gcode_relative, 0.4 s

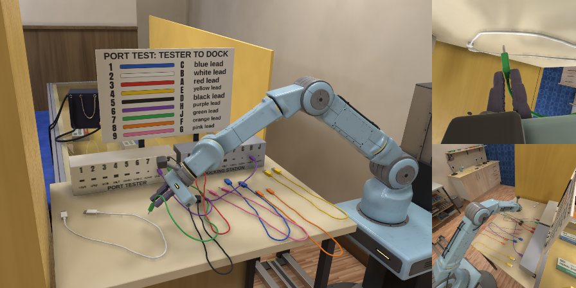R 821 -107 72, 78 -5 -63, -25 89 -38, 9. Base. Camera 1055 758 599, -39 -84 -38, -91 41 5

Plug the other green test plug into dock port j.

G91 G1 X-1.2 Y7.7 Z-5.8 A-10.7 B4.2 C11.6 S0.0
